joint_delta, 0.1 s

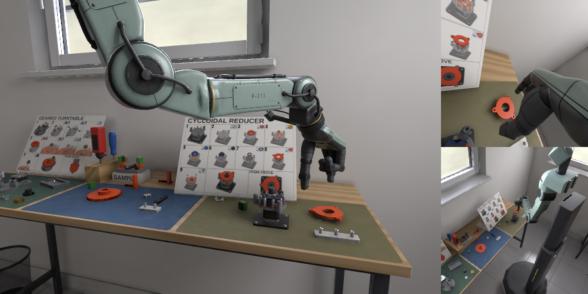R joints 38 14 79 4 -57 -6, 572 -340 890, 0 0 -100, 84 -54 0, 58, tips 21 4 149, 20 110 150, 8 53 89, -13 49 79. Torso joints 808. Base. Camera -147 -390 1096, 89 42 -17, 43 -90 -1

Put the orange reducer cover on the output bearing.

R486534424422542627502t500499500i500499500m500500499r500500499 B500500500
